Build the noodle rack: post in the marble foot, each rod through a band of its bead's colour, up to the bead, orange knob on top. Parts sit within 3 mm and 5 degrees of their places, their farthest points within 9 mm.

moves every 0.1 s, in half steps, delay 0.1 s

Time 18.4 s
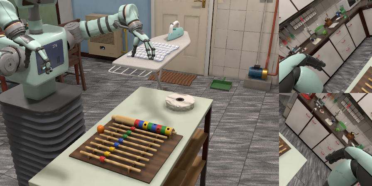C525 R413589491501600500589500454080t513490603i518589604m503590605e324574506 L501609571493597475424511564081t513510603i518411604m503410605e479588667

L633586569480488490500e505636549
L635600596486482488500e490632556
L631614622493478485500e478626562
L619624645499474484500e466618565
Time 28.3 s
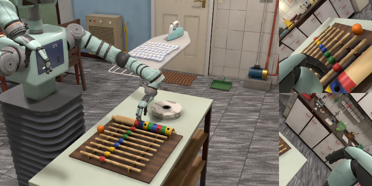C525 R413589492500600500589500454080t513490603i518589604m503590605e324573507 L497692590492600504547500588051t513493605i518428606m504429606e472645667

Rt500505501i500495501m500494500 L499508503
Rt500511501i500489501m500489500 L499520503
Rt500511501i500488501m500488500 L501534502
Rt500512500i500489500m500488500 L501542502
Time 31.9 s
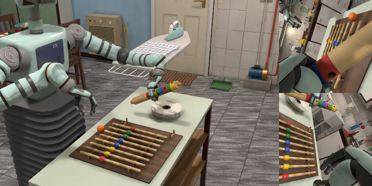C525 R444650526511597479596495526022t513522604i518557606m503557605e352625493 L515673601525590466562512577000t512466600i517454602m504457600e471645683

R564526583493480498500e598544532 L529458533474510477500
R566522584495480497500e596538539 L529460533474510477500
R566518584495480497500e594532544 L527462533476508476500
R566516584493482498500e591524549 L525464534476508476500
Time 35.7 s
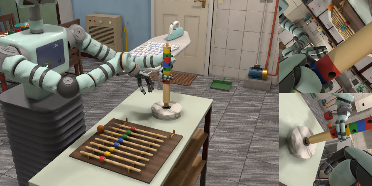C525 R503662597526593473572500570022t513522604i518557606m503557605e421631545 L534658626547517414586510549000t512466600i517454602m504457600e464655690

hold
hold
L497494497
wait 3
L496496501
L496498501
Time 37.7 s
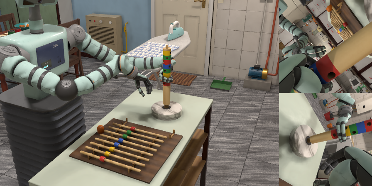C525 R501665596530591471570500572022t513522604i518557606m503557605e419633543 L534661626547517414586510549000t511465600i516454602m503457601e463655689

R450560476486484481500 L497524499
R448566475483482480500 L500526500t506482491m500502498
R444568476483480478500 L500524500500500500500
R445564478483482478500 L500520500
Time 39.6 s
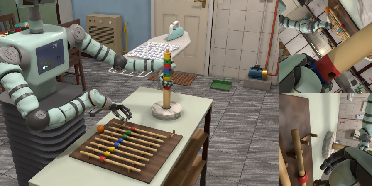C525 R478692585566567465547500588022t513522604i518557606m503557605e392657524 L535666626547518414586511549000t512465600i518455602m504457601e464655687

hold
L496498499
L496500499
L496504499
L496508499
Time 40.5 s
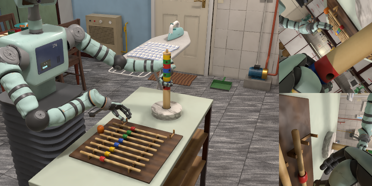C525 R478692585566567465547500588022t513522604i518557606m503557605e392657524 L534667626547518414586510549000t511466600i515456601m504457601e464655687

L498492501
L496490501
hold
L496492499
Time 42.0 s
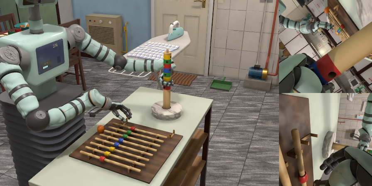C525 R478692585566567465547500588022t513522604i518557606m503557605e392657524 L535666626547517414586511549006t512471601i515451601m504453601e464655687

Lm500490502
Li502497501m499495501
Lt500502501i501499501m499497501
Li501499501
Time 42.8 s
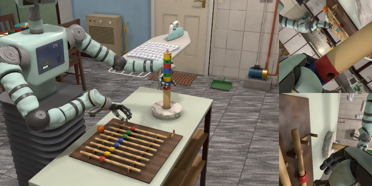C525 R478692585566567465547500588022t513522604i518557606m503557605e392657524 L535667626550517415585510552036t512485604i518437605m503437605e462657688

L499516504500470494500
L501518504500466494500
L501518504500466494500e454540506
L501518504499466492500e453536502
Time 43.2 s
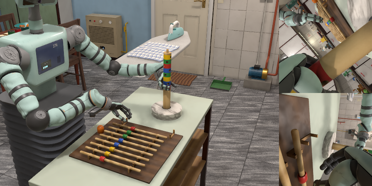C525 R478692585566567465547500588022t513522604i518557606m503557605e392657524 L536671628568515429571507570036t512485604i518437605m503436605e453666690

L501520502501464491500
L501518504500464494500
L499518504500464494500
L499518504500466494500
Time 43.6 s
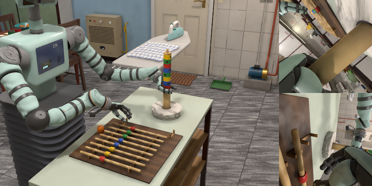C525 R478692585566567465547500588022t513522604i518557606m503557605e392657524 L538676630587511452548503588036t512485604i518437605m503436605e440676688

L499518504500466494500
L499518504500464494500
L499518504500464494500
L499518504502466493500e466518471
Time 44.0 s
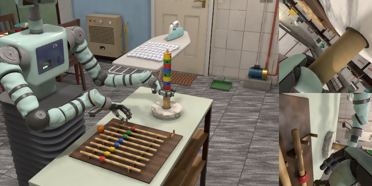C525 R478692585566567465547500588022t513522604i518557606m503557605e392657524 L539680631596507474526501597036t512485604i518437605m503436605e433680684

L499518504502466493500e471512480
L497516505500466494500e475510481
L499514504500470494500e481506481
L501512504501474496500t500497500i500503500m500503500e490504482
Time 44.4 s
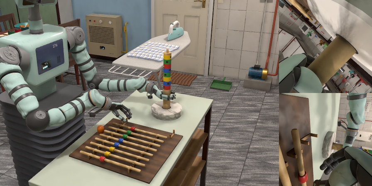C525 R478692585566567465547500588022t513522604i518557606m503557605e392657524 L539685633600503500500500600036t512485604i518437605m503436605e426683679

L503506503499484498500t500495500i500505500m500505500
L503500501499492498500t500495500i500505500
Lt500495500i500505500m500505500
L500498500t500496500i500505500m500505500
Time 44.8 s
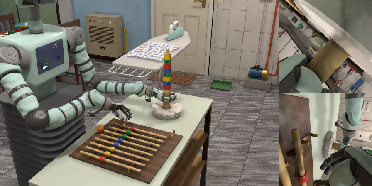C525 R478692585566567465547500588022t513522604i518557606m503557605e392657524 L540687634599500513487500599028t512481604i518441605m503440605e425683676

Lt500496500i500505500m500505500
Lt500496500i500506500m500505500
Lt500496500i500499500m500505500
Lt500496500i500498500m500505500
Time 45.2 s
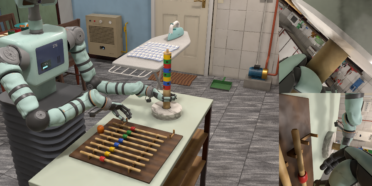C525 R478692585566567465547500588022t513522604i518557606m503557605e392657524 L540687634599500513487500599018t513477605i518446606m503446605e425683676

Lt500499500m500505500
Lt500501500m500505500
Lm500505500
Lm500505500
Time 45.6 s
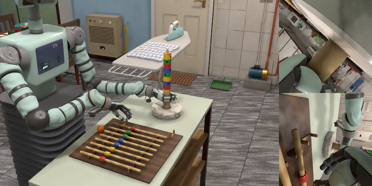C525 R478692585566567465547500588022t513522604i518557606m503557605e392657524 L540687634599500513487500599014t513475605i518444606m503453605e425683676

Lt501493499i500505499m500502499
Lt502479493i499514496m501505497
L497494499500506500500t504468484i499522491m501508494
L497494497500512500500t504470482i499521489m501509494
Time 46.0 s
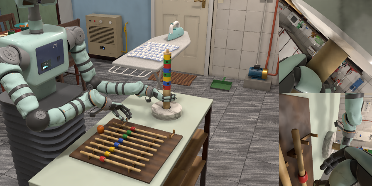C525 R478692585566567465547500588022t513522604i518557606m503557605e392657524 L540687634599500513487500599003t513469603i518449605m503457604e425683676

L497496497500520500500t503477487i499517492m500507496e534480569
L497498497500530500500i498515493
L496498495500536500500t502480489
L496496493502538499500e518496490
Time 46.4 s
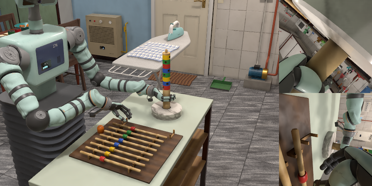C525 R478692585566567465547500588022t513522604i518557606m503557605e392657524 L540687633600501499501500600000t513461600i518455602m504463601e431680687

L496496493502538499500
L496498495500538500500
L494496495499540498500
L494496495501540497500
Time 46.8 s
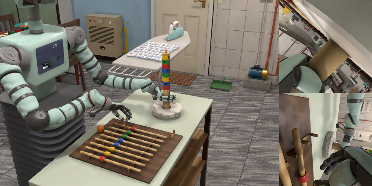C525 R478693585566567465547500588022t513522604i518557606m503557605e392657524 L540687630596501472528501596000t513461600i519455602m503463600e435678687

L496498495502540499500e548474493
L494498495502538499500
L494498495502536499500e551470482
L495500497501534497500t503480490i498514494m501504498
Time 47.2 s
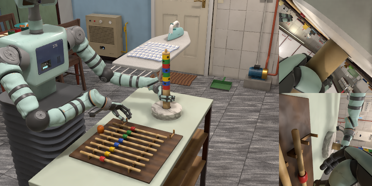C525 R478692585566567465547500588022t513522604i518557606m503557605e392657524 L539687628585500447553501585000t513461600i519455602m503464600e444673687

L495504497499526498500e541472477
L496506499500516500500
L496504499502510499500i503516492m501504497
L496500501e507498487
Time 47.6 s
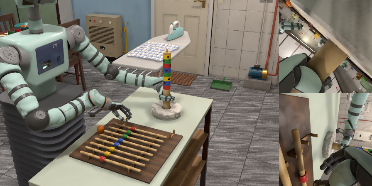C525 R478692585566567465547500588022t513522604i518557606m503557605e392657524 L538687626574500433567501574000t513462600i514454603m504464600e452668683

L497498503
L497496503
hold
L497496503
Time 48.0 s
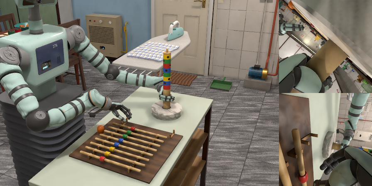C525 R478693585566567465547500588022t513522604i518557606m503557605e392657524 L538687626573501431569500573000t513462600i515455602m504464600e452669682

hold
Lt502480489
R498498501 Lt501482491i502513494
R497506499 L496498501500500500500t500489496i502508497m501501499
R497514499 L498500501t499497500i502504499m500499500
R499528498 L497502499t498500501i502502500m500498501
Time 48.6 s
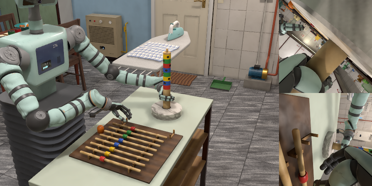C525 R478693585566567465547500588022t513522604i518557606m503557605e392657524 L538687626573500431569500573000t513462600i515455602m504464600e452669682

R501538497 L497504499t498501501i501500501m500497501
R501538497 Lt499501501i501499501m500496502
R499534498t500503500i500496500m500497500 L499500498t499501501m500497502
R499522498t500505500i500494500m500495500 L499496498t500499500i500502499m500500501
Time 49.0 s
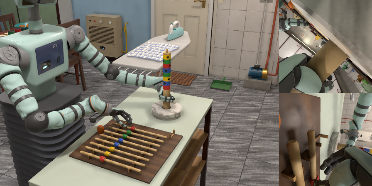C525 R478701585566567465547500588022t513522604i518557606m503557605e390660526 L538688626573501431569501573000t513465602i518451604m504462601e453668681

R500510500i500494500m500495500 L497494499t500499499i499502499m500502499
Rt500504500i500494500m500495500 Lt500499499i499501499m500501499
Rt500503500i500494500m500495500 Lt500500499i499499500m500499499
Rt500503500m500495500 Lt499501500i500498500m500497500
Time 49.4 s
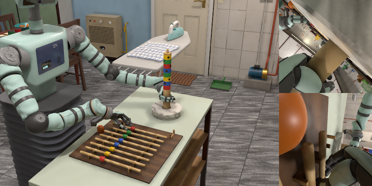C525 R479705585566567465547500588012t513526604i518551606m503551605e389662527 L538687626573501431569501573000t513467602i517451604m504462601e452669681

Rt500504500i500499499m500500499 Lt499506500i500494500m499492501
Rt500504500 Lt499516502i501485501m499480503
Rt500502499i500494498m500497499 Lt500520502i501481501m500483503
R496492499499500496500t500503498i499492498 Lt500512502i501487501m500484503
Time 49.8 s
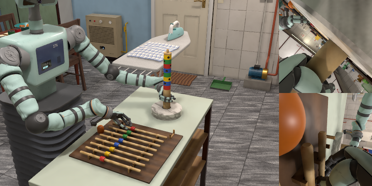C525 R478704585566567465547500588008t513529605i518550606m503550605e389662527 L538687626573500431569500573012t512473603i517444604m503453602e452669681

R496488499494500489500t500502499 Li500497501
R496480499490500482500 Li500504500m500495501
R496472499486500475500i500497499e483516505
R496462501485500471500t500505499e481516506 Li500503500m500499500
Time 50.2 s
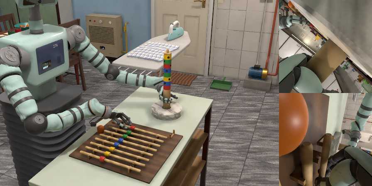C525 R478702585570561463547500588007t513527604i517546605m503548605e387664528 L538687626573500431569500573037t512485605i518434605m503438605e452669681

R496454501485500471500e481514506 L498496501
R495442504487500473500e488508502 L496496501
R494434508488500476500 L494496502
R493440525490498482500 L495496504
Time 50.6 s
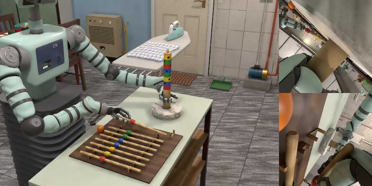C525 R478692585581540457547500588006t513528604i518546605m503548605e384666529 L538687626573500431569500573036t512485605i518436605m503437605e452669681

R489450545494494487500 L495496504
R482462571498490492500 L494496502
R480474588499488496500
R478480597499488498500
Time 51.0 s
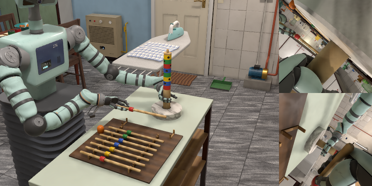C525 R476681595586530459543500590006t513528604i518546605m503548605e386668533 L537687627573500431569500573036t512485605i518436605m503437605e451669682

R477482600500488500500
R474482598500486500500e528504556
R474482598500486500500e528500556
R476482598500486500500
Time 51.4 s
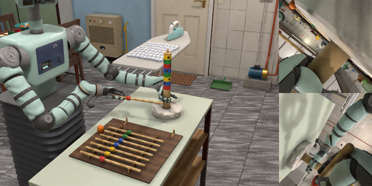C525 R472677617590529467534500594006t513528604i518546605m503548605e391670545 L537687627573500431569500573036t512485605i518436605m503437605e451669682

R474482598500486500500
R475482592500488500500e528488556
R476482583500488500500e545470542
R482486562500490500500e546464527
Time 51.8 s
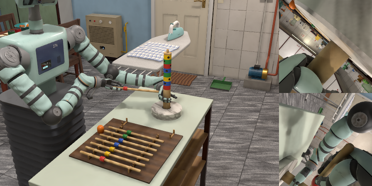C525 R467674639592529475525501597006t513528604i518546605m503548605e396670559 L537687627573500431569500573036t512485605i518436605m503437605e451669682

R487492540500494500500e535470516
R493494517i500498500e519482509
hold
hold
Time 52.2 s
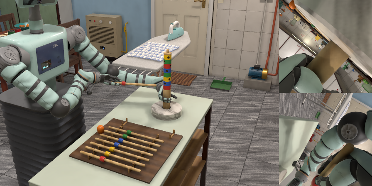C525 R465672649593529480521501598006t513528604i518546605m503548605e403664564 L537687627573500431569500573036t512485605i518436605m503437605e451669682

hold
R505496496e509490495
R514496491e518480490 L498496501
R525494486e526470483
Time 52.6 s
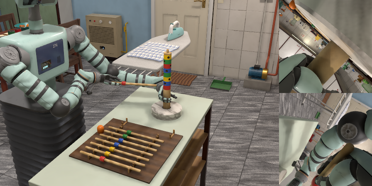C525 R465672648594529480521501598006t513528604i518546606m503548605e404663563 L537687627573500431569500573036t512485605i518436605m503437605e451669682

R532494482e534462481
R531494484e529464485
R524494488e522470491
R517496493e517474495
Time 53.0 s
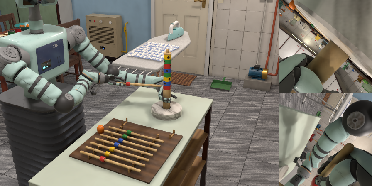C525 R472672645593529480521501598006t513528604i518546606m503548605e410656560 L537687627573500431569500573036t512485605i518436605m503437605e451669682

R513498496e516478497
R510496497e514480498
R505496496e512484498
Re506490498
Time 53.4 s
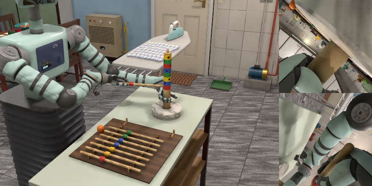C525 R476672644593529480521501598006t513528604i518546606m503548605e414650559 L537687627573500431569500573036t512485605i518436605m503437605e451669682

hold
hold
hold
R500498500t501508497i499496498m500498499
R505500503501502497500t502511496i499495498m500497499
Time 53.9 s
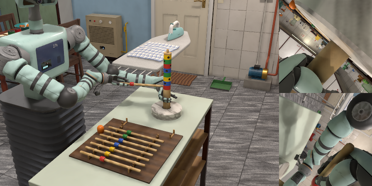C525 R476672644593529480521501598006t513528604i518546606m503548605e414650559 L537687627573500431569500573036t512485605i518436605m503437605e451669682

R511500503e506492511
R519500500500504500500t501510497i500494498m500496499e514480512
R530498497e521470512
R544498492500502500500e520468510
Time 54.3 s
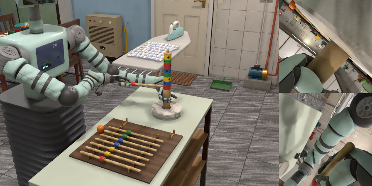C525 R479672645593529478523500597004t514530604i518545605m503548605e416648561 L537687627573500431569500573036t512485605i518436605m503437605e451669682

R555496489501500502500
R560496485501500504500t500507498i499496499m501497499
R564496482t500502500i500499500m500499500
R566496483501500502500t500499500i500501500m500501500
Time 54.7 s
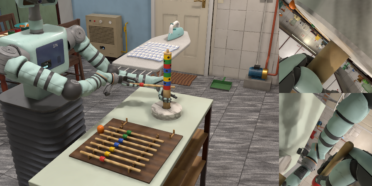C525 R491673642593530478523500597003t514530604i518545605m503547606e420641563 L537687627573500431569500573036t512485605i518436605m503437605e451669682

R568494483t500499500i500501500
R568496483t500498500i500502500m500502500
R562496485t500498500i500503500m500503500
R554496485
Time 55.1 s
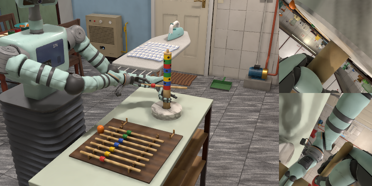C525 R507673639592531477524500597007t514528604i518546606m503549606e422637567 L537687627573500431569500573036t512485605i518436605m503437605e451669682

R541496489
R527496492
R515496493t500501500
R505496496t500502500
